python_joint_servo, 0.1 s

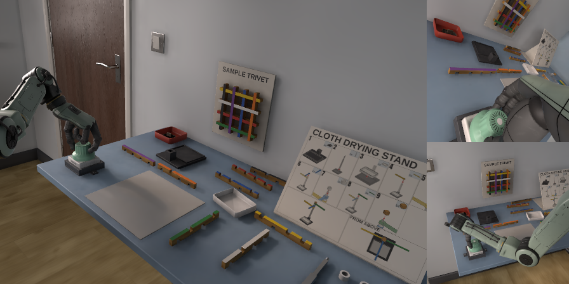R joints -45 18 86 -38 -106 88, 525 273 884, 0 1 -100, 61 -80 0, 45, tips 19 22 148, 31 87 150, 8 86 150, -13 52 67. Torso joints 723. Base. Camera -64 -728 1421, 74 54 -40, 62 -78 9
arm.servo_j([-0.791, 0.320, 1.507, -0.668, -1.853, 1.530])
arm.gripper.move(0.045)
arm.move_thumb(0.019, 0.022, 0.148)
arm.move_index(0.031, 0.087, 0.150)
arm.move_middle(0.008, 0.086, 0.150)
arm.move_ring(-0.013, 0.052, 0.067)
torso.move(0.723)
base.move(0.000, 0.000, 0.000)

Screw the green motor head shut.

arm.servo_j([-0.790, 0.362, 1.445, -0.662, -1.904, 1.612])
arm.gripper.move(0.030)
arm.move_thumb(0.023, 0.055, 0.140)
arm.move_index(0.029, 0.070, 0.146)
arm.move_middle(0.007, 0.070, 0.144)
